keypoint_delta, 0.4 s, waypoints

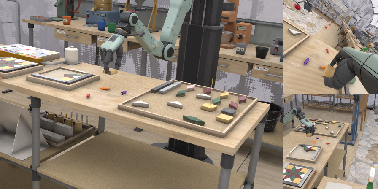R -108 442 1735, 0 100 -2, -62 -2 -78, 28, tips 19 24 149, 20 88 150, 8 54 76, -14 51 67. Base. Camera 535, 2 31 95, 100 -8 0

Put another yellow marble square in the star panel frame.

R447500527497500480498501524t501521496i503479496m500499501r500500500 B500500500
